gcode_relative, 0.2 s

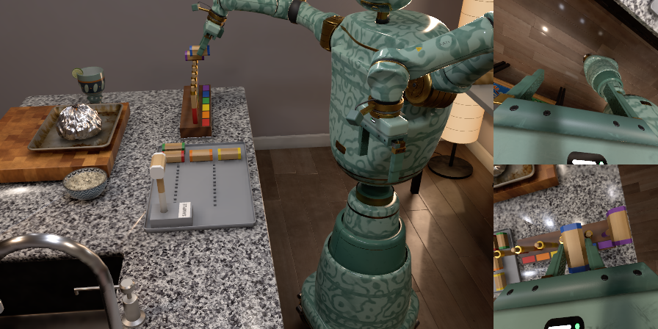R 427 -593 240, 47 -14 -87, -27 -96 0, 34. L 297 402 273, 0 0 -100, 0 -100 0, 110. Base. Camera 869 1189 837, -28 -81 -52, -94 34 -2

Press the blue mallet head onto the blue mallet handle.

T1 G91 G1 X-0.9 Y-22.8 Z0.1 A0.0 B0.0 C0.0 S0.0
